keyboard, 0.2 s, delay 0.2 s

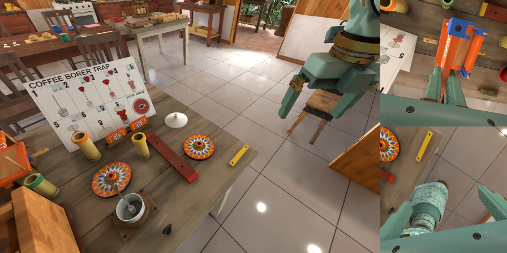R 269 220 265, 1 100 1, 100 -1 0, 110. L -590 239 301, -1 100 -1, -71 -1 -70, 9. Base. Head 0 45. Camera 548, 0 71 71, 100 0 0

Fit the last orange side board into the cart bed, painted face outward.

L> f18 w1 x9
